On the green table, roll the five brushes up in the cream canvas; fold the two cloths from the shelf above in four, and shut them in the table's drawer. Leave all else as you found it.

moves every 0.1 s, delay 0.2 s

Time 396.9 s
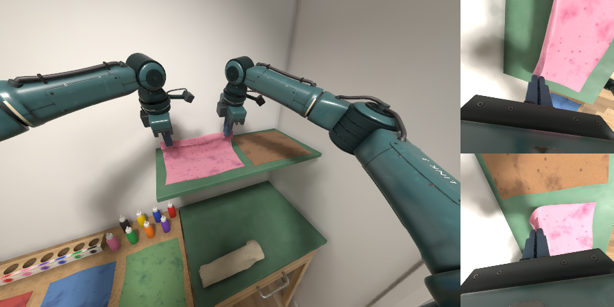C531 R496557378483594528536533413002e562527318 L450557360492594532535533412002e408520285 E488530

R507512484491500496500 L506512485491500496500
R507514484491500496500 L506514484491500496500
R506515485491500496500 L506515484491500496500
R505517487491500497500 L505517486491500497500
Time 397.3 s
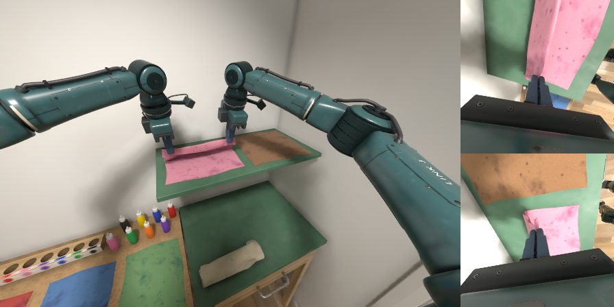C531 R498562372488598516536519409002e562529318 L452562354498598520537519409002e407523286 E488530

R505519489492500497500 L504519489492500497500
R504519491493500497500 L504518492493500497500
R503517493494500497500 L503517494494500498500
R501513496495500498500 L501513496495500498500
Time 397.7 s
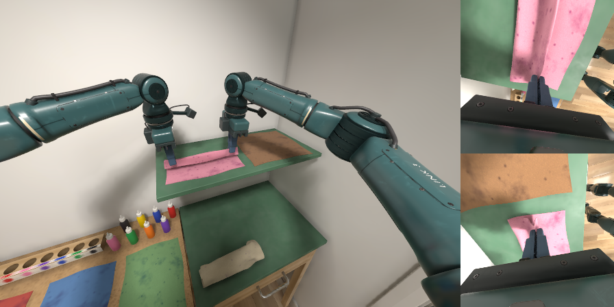C531 R500569367492600506537509408002e562532319 L454569349502600510537508408002e407526286 E488530

R501509498496500499500 L500509498496500499500
R500506499497500499500 L500507499497500499500
R501507501
R501505502499500499500 L500506502
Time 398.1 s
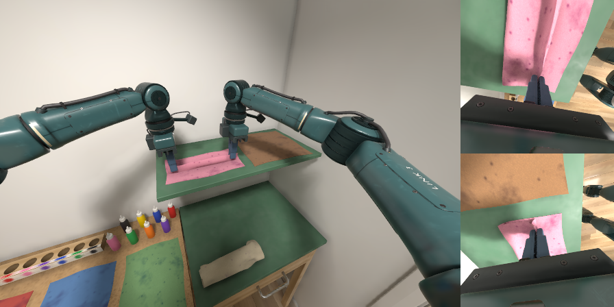C530 R501573366495600499537501407002e561535320 L455573348504600503538501407002e407530288 E488530

R501503501499500499500 L499502501499500500500
hold
hold
hold
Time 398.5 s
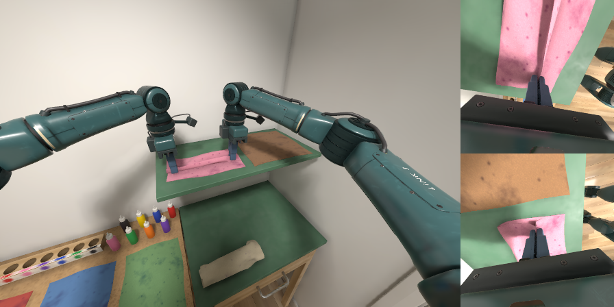C531 R501574366496600498537499407002e560535320 L455574348505600502537500407002e407530288 E488530

hold
R501500498500500500510e504497499 L501501498500500500510
R502501496501500500515 L501501496500500500515
R503501495 L502501495
R503500496500500500512 L502500495500500500515
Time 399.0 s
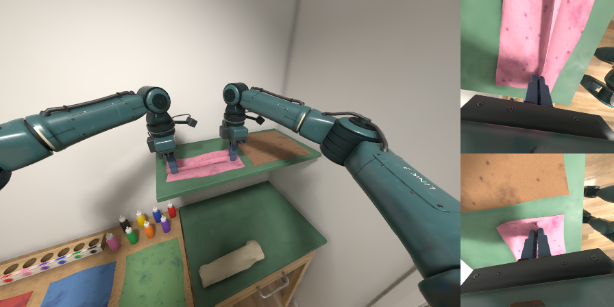C531 R501575365496600498537500407014e561535319 L455575347505600502537500407012e407531287 E488530

R502500496 L502500495
R501500495500500500509 L501500495500500500509
R501500495 L502500495
R502500495500500500509 L502500495500500500509
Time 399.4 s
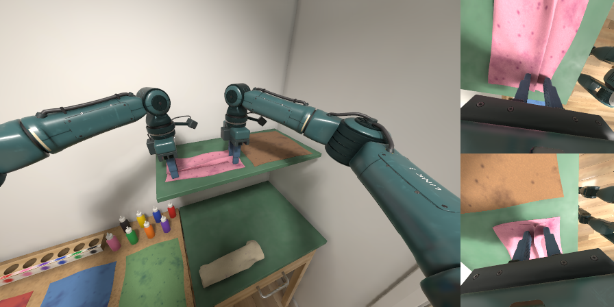C531 R502575363496600498537500407031e563535319 L456575345505600502538500407031e406531287 E488530

R502500495 L502500495
R502500496500500500505 L502500496500500500505
R502500496 L502500497
L501500497
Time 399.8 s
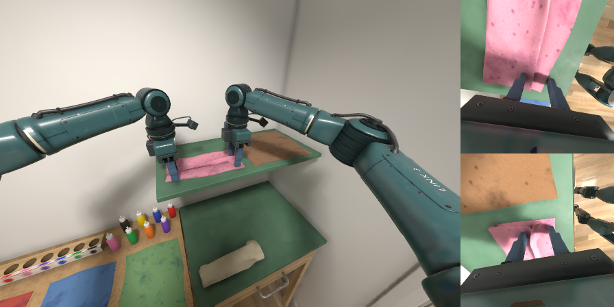C531 R503575361496600499537500407049e566535319 L457575343505600502537500407049e405531286 E488530

R501498498 L501498498
R500495499 L500495499
R500489499 L500490499
R500485500 L500486499
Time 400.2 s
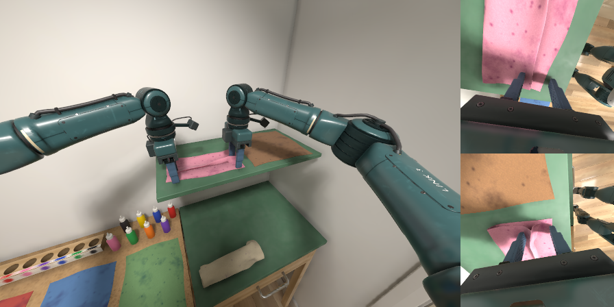C531 R503574360496600499537500407049e566535319 L457574342505600502537500407049e404531286 E488530

R500482500 L500483500
R500483500 L500483500
R500489500 L501489500
L501496500
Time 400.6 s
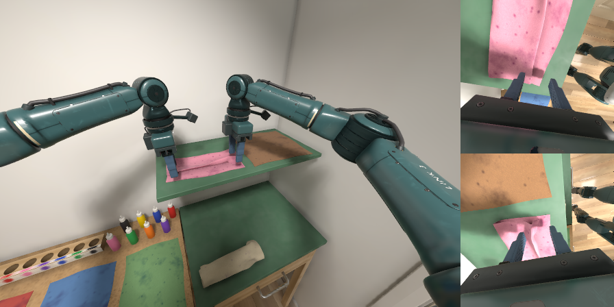C531 R503567360496600499537500407049e565532319 L457567342505600502538500407049e405527286 E488530

hold
hold
R498500502500500501496 L499500504501500500495
R495501506501500501485 L499501509501500501485
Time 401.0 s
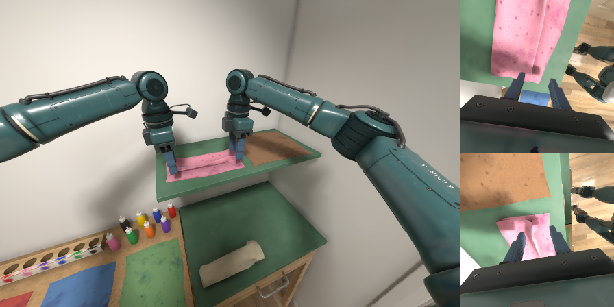C531 R503566360496600499537500407049e565531318 L457566342505600502538500407049e406527286 E488530

R491501511502499501500 L498501515502500501500e508497503
R488502516503499501486 L498502521503500501483e510497504
R486501518504500502500 L497501525504500501500
R486502519505500502486 L498502526505500502486
